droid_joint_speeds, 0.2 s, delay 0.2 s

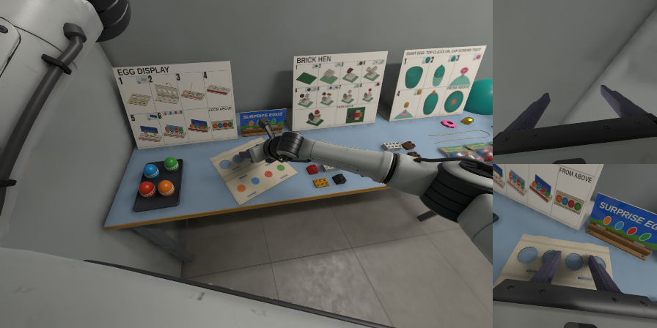R joints 73 16 -95 81 -134 39 42, 608 81 18, 54 48 -69, 67 -74 0, 69. L joints 116 -11 59 38 -127 -22 73, 684 458 812, 61 66 44, -43 75 -51, 128. Torso joints 329. Base. Head 10 50. Camera 145 14 493, 63 11 -77, 18 -98 0

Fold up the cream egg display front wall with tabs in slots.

[0.03, 0.03, 0.02, 0.05, 0.02, 0.03, 0.00, 0.30, 0.00, 0.00, -0.01, 0.00, 0.00, -0.01, 0.01, 0.00, 0.000, 0.000, 0.000, 0.00, 0.00, 0.00]
